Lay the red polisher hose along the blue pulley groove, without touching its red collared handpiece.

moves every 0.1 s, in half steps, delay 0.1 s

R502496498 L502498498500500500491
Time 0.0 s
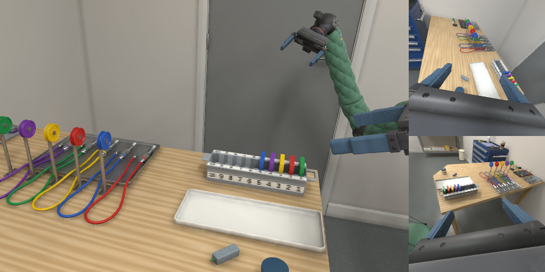C526 R582560546437544435422467553110e681643574 L554553364429543555560497580110e618630265

L484506503498500496500
L451518514494498492486
L425530523489498485500
L413536528485498481491
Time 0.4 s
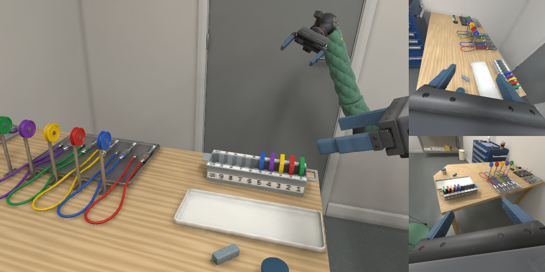C526 R582560546437544435422467553110e681643574 L547555367430547554559497580092e615629266

L409540526483496477500e436474541
L409540526483496477491e436474547
L409538528483496477500e436472549
L409538526483496477490e438470549
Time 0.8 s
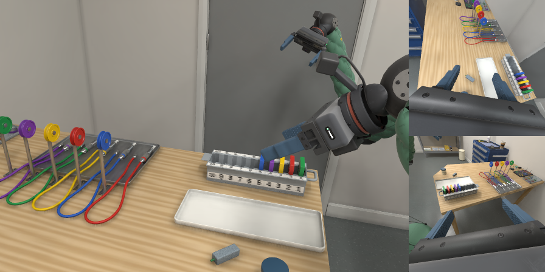C526 R582560547438544435422467553110e681643574 L528564373438564546557498582074e603624274

L409540528483496477500e437470555
L411540526483496477491e441470555
L411540526483496477500e441468561
L411540526483498479491e446448542
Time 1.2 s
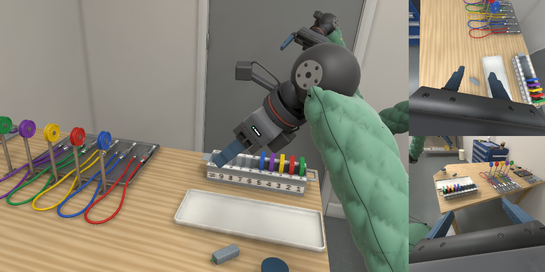C526 R582560547437544435422467553110e681643574 L508573379449579535555498584056e590617284

L411542528485498481500e449438532
L411542524487496483491
L411544528491496488500
L411542530494498494497
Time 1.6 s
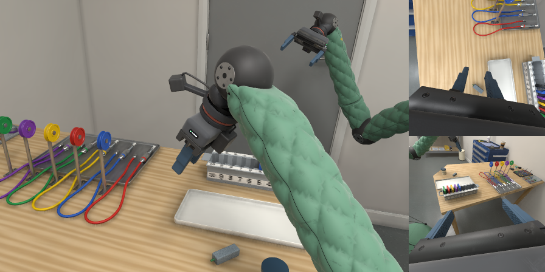C526 R582560547437544435422467553110e681643575 L489582385460588525553500585038e580607292

L409544530
L411546530
L411550530e475502567
L415552530
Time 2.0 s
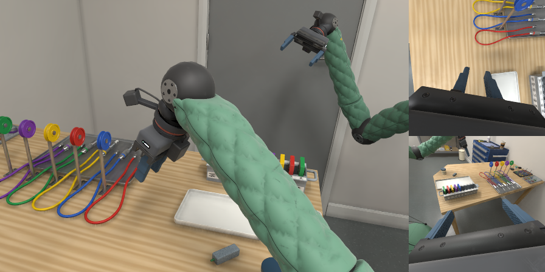C526 R582560547437544435422467553110e681643575 L470593392462589524553500585035e574604303

L414556532
L417558530
L423564531
L425568531
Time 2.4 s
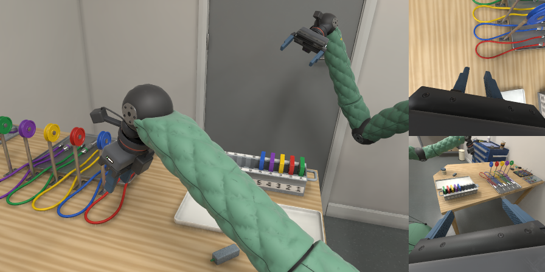C526 R582560547437544435422467553110e681643574 L452605399462589524553500585035e569603315

L433570529
L443570525
L457564518
L471550515e494506554
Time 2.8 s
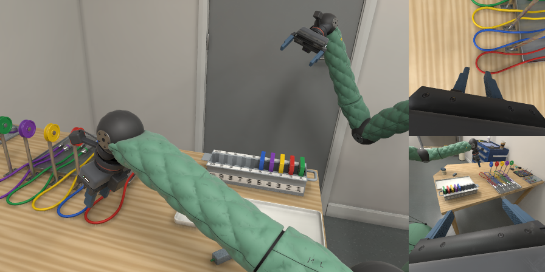C526 R582560547438544435422467553110e681643575 L439620405462589524553500585035e566602328

L484534509
hold
hold
hold
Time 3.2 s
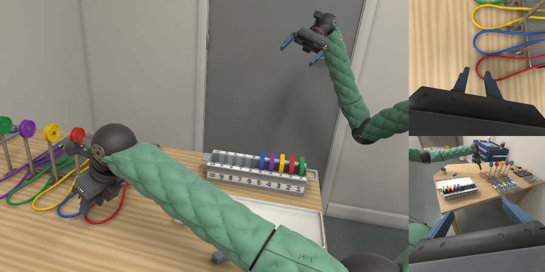C526 R582560547437544435422467553110e681643575 L435626407461589524553500585035e565603333

hold
hold
L502494496
hold
hold
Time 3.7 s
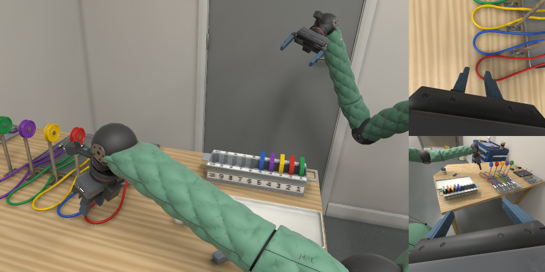C526 R582560547437544435422467553110e681643575 L436626407461589524553500585035e565603333

hold
L496514504
L490530510
L485542513
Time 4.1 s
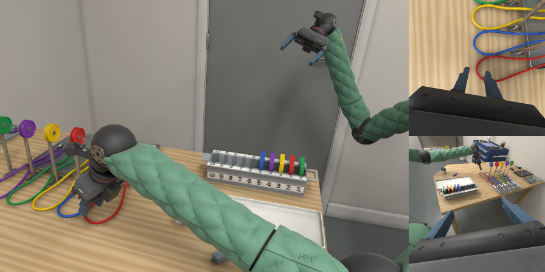C526 R582560546437544435422467553110e681643575 L435628407461589524553500585035e565603333

L485540513502500500500
L488532509
L492524506500500500492
L496514504
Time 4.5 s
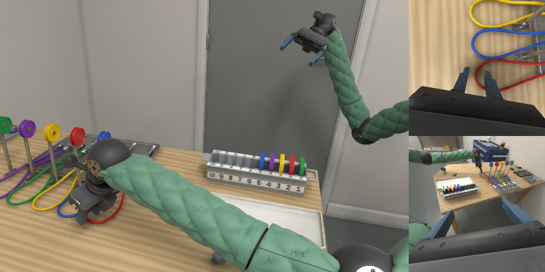C526 R582560547438544435422467553110e681643575 L431636410462589524553500585035e565604338

L498508500
L500502498
hold
L502498498500500500474
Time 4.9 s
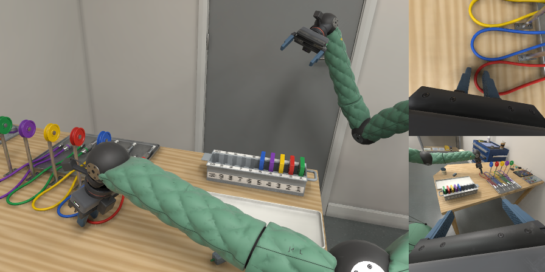C526 R582560547437544435422467553110e681643575 L431638410462589524553500585027e565603340

hold
hold
hold
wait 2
L506476504496512504500
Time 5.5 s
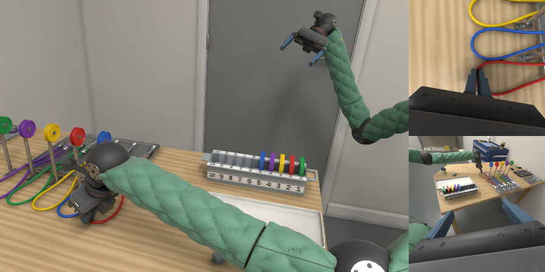C526 R582560547437544435422467553110e681643575 L431638410462589524553500585006e565603340

L509454512490524506500
L513438519486532507500
L515440523484536507500
L517442525484538507500
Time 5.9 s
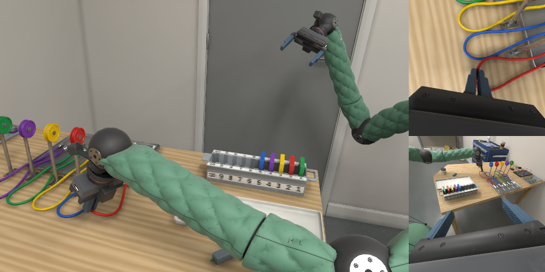C526 R582560547437544435422467553110e681643575 L432630414462589524566509574006e563600340

L519446529484538507500e489470528
L519448531484538509500e491474528
L519450529484536509500e491474526
L519450529486536507500
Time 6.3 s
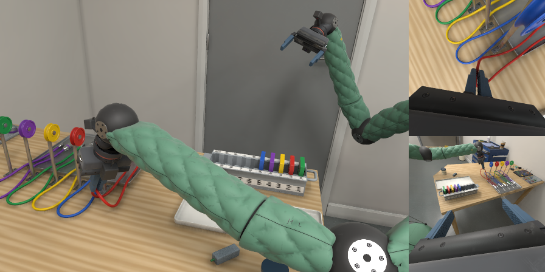C526 R582560547438544435422467553110e681643575 L435619420463590523583521552006e562595341

L521450529486536507500
L521448531484536507500
L521452531484536507500
L519450533484536507500
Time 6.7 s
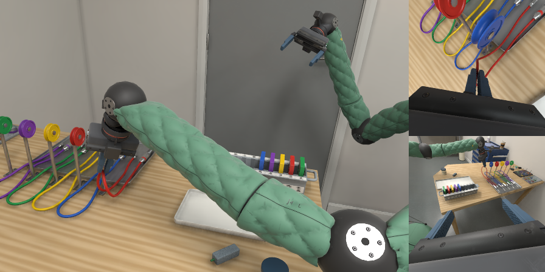C526 R582560546437544435422467553110e681643575 L439610426464591522592530526006e560589342

L519452533484538507500
L521452533484538507500
L521454533484536509500
L519454533484536509500
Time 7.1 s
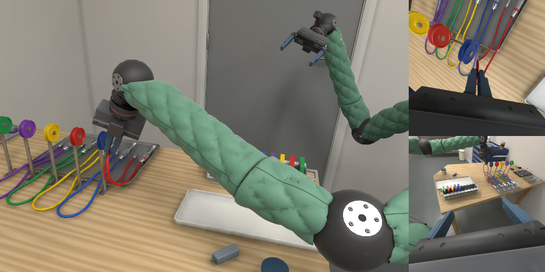C526 R582560547437544435422467553110e681643575 L443601433464591520593537497006e558582344

L516454535484536507500
L512458537484536507500e496468548
L506460536486536507500e496470554
L494464534486536507500
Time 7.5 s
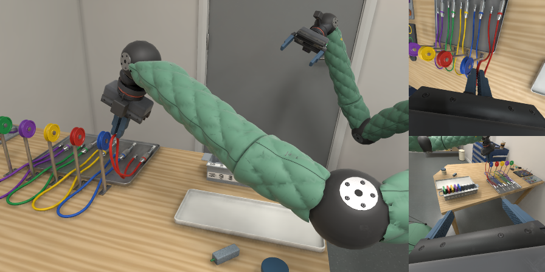C526 R582560547437544435422467553110e681643575 L445592441464591519586540469006e557576348

L481472529486532507500
L467482523490520506500
L461490514496510504500
L472494505
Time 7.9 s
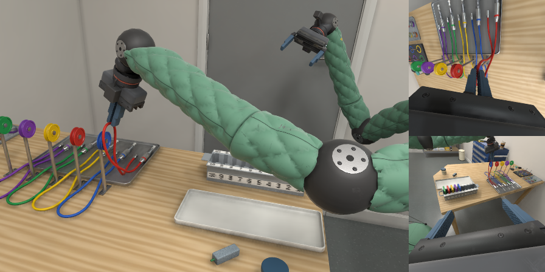C526 R582560547437544435422467553110e681643575 L440588447464592518577540450006e556568358

hold
hold
hold
hold
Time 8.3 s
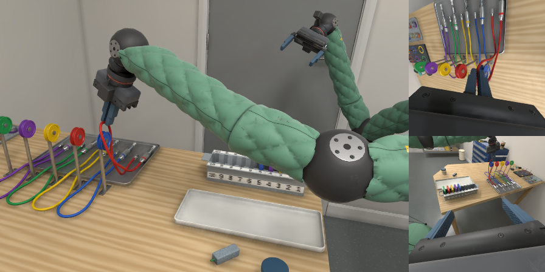C526 R582560546438544435422467553110e681643575 L437588447463591518576541450006e556565362

hold
L504496502
hold
hold
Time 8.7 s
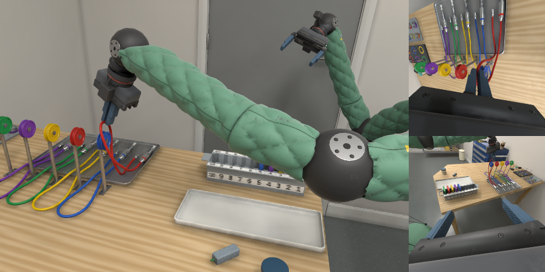C526 R582560547437544435422467553110e681643575 L437588448463591518576541450006e556565362

hold
hold
hold
L504496498
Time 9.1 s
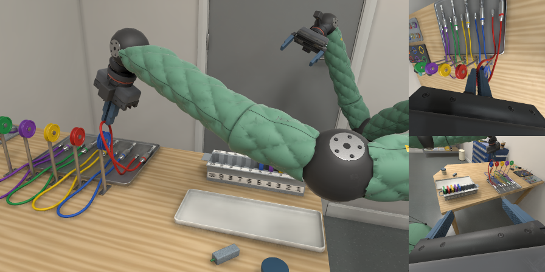C526 R582560546437544435422467553110e681643575 L437588448463591518576541450006e556565362

hold
hold
hold
hold
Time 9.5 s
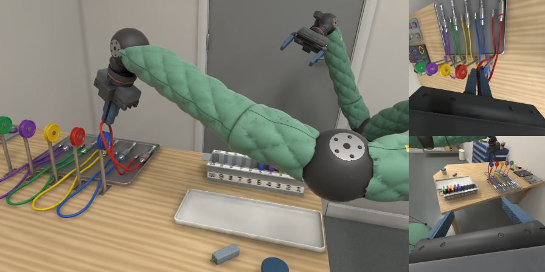C526 R582560547437544435422467553110e681643575 L437588448463591518576541450006e556565362

hold
hold
hold
hold
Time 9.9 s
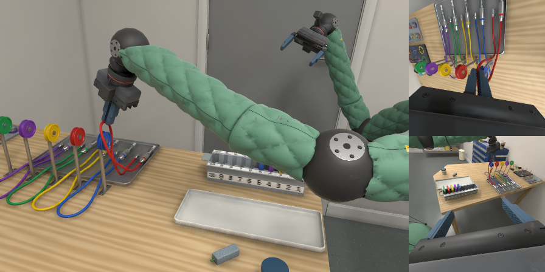C526 R582560546437544435422467553110e681643575 L437588448463591518576541450006e556565362

hold
hold
hold
hold
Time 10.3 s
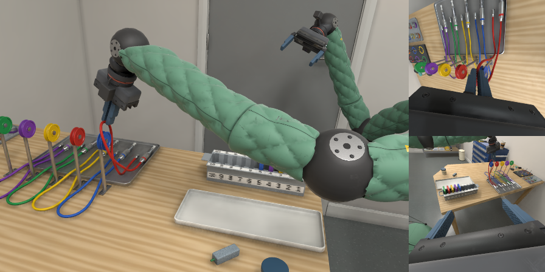C526 R582560546437544435422467553110e681643575 L437588448463591518576541450006e556565362

hold
hold
hold
hold
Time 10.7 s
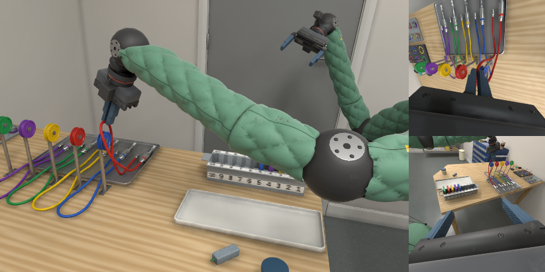C526 R582560546437544435422467553110e681643575 L437588448463591518576541450006e556565362

hold
hold
hold
hold
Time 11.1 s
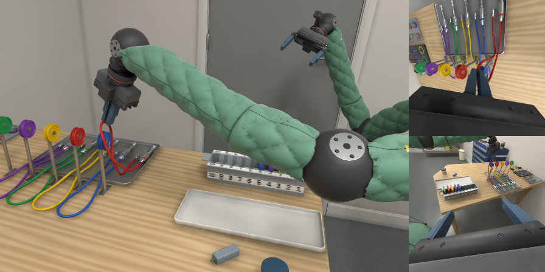C526 R582560546437544435422467553110e681643575 L437588448463591518576541450006e556565362

hold
hold
L503496486
L499498474
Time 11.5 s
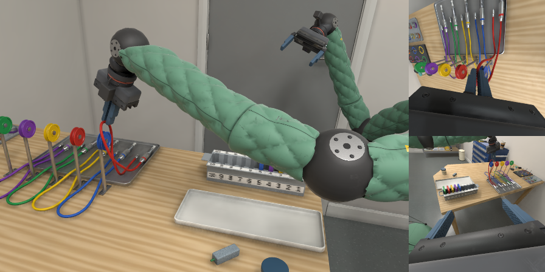C526 R582560547437544435422467553110e681643575 L437588448463591518576541450006e556565362

L496500466
R502496496 L495504468
L497508474
L497512482
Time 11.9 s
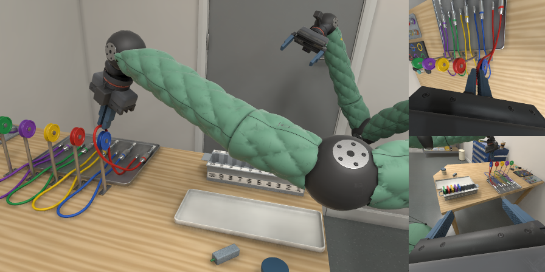C526 R582560546437544435422467553110e681643575 L436589442463591518576541450006e556566358

L500508490
hold
hold
R504496498
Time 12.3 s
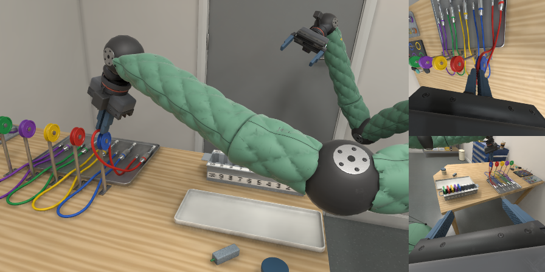C526 R582560546437544435422467553110e681643575 L436591441463591518576541450006e556568357

hold
hold
L502496496
hold
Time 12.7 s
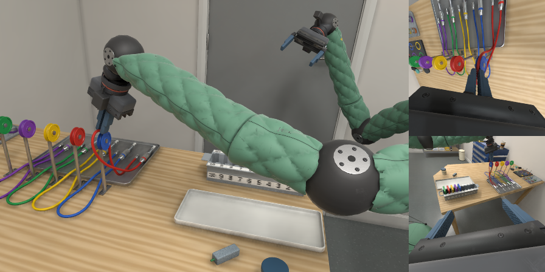C526 R582560546437544435422467553110e681643575 L436591441463591518576541450006e556568357

L502496496
hold
hold
L504496496500500500517
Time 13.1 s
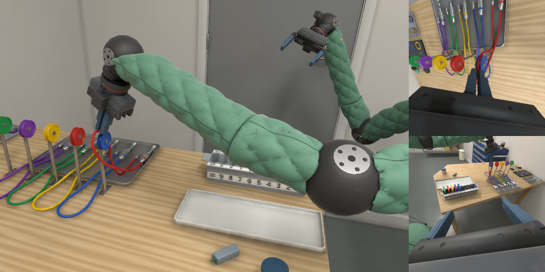C526 R582560547437544435422467553110e681643575 L435591440463591518576541450006e556567357

hold
hold
L502498498
L502496498
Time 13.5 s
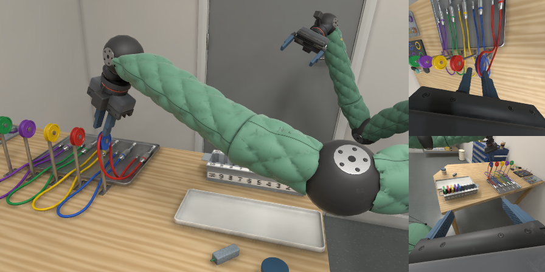C526 R582560546437544435422467553110e681643575 L435591440463591518576541450023e556567357

L508474496
L516444493500500500520
L525418487
L531406483500500500540e500468500
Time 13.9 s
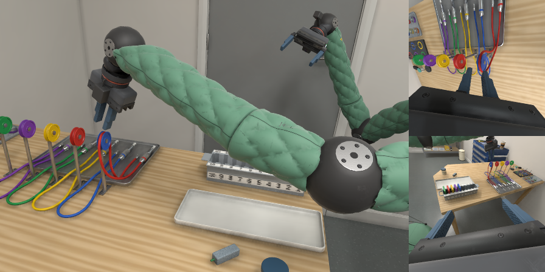C526 R582560547438544435422467553110e681643575 L437584440463591518576540449023e556565355

R502496496 L533406481
L531424485
L521450489
hold
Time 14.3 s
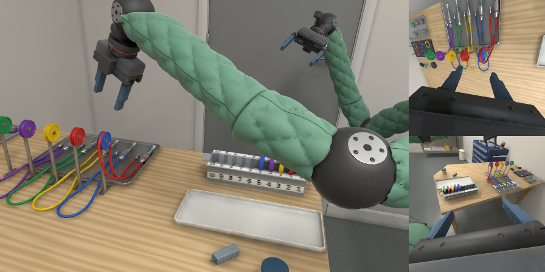C526 R582560546437544435422467553110e681643575 L443567437463591518576541450063e556559350

hold
L502498498
hold
R504496498
hold
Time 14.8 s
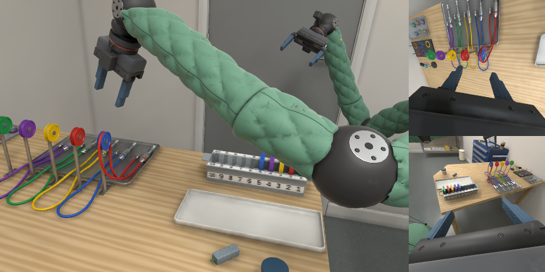C526 R582560546438544435422467553110e681643575 L443567436464591518576540450063e556558350

L502496498
hold
hold
hold
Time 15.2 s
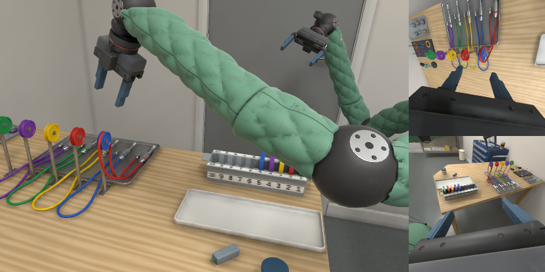C526 R582560546437544435422467553110e681643575 L443567437464591518576540450063e556558350

hold
hold
hold
hold
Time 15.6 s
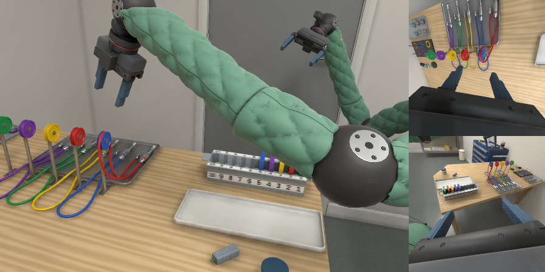C526 R582560546437544435422467553110e681643575 L443567437464591518576540450063e556558350

hold
hold
